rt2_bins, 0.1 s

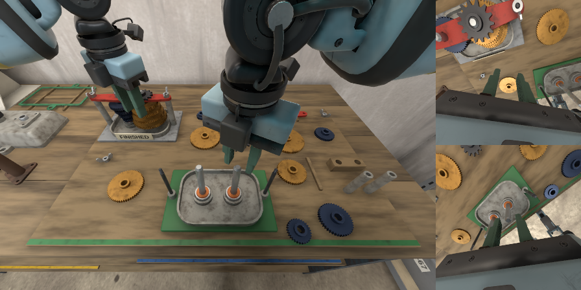R 388 -38 163, -1 0 -100, -50 -87 1, 30. L 538 194 162, 0 0 -100, -51 -86 0, 35. Base. Head 0 49. Camera 220 0 395, 66 0 -75, 0 -100 0

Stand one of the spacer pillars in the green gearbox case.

0 129 116 143 128 128 125 186 128 128 128 128 128 128 175 128 128 128 128 128
